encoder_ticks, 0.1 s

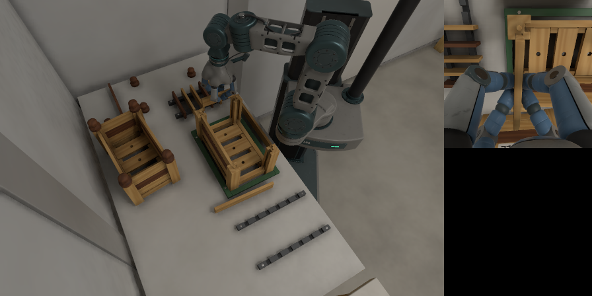R joints 35 65 -10 113 1 77 -93, 143 -367 211, -1 0 -100, 99 -15 -1, 11, tips 0 -15 156, 14 0 155, 0 15 156, -14 0 155. Torso joints 587. Base. Camera 809 -260 979, -51 -7 -86, -15 99 1
2448,2790,1934,3336,2064,2923,989,11,0,-15,156,14,0,155,0,15,156,-14,0,155,587,0,0,2048

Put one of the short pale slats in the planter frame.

2445,2796,1937,3362,2051,2891,988,0,0,6,143,-17,0,133,0,-18,132,16,0,134,587,0,0,2048
